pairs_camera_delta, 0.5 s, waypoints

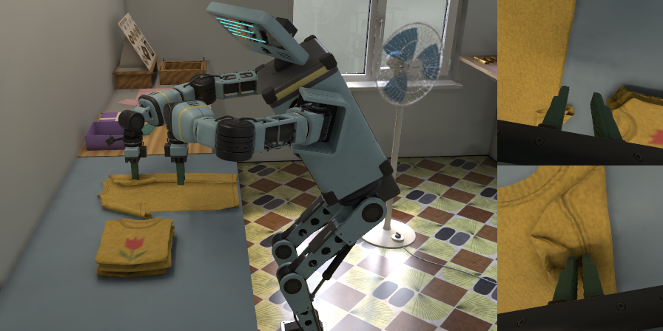R -406 42 1987, 0 95 33, -6 -32 94, 9. L -209 41 1713, 0 94 33, 5 33 -94, 31. Base. Camera 853, 0 -92 -40

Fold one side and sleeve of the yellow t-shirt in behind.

R: position x=+0 y=-2 z=+3 rotation rx=+0.1 ry=+0.0 rz=+0.0 grip=-3
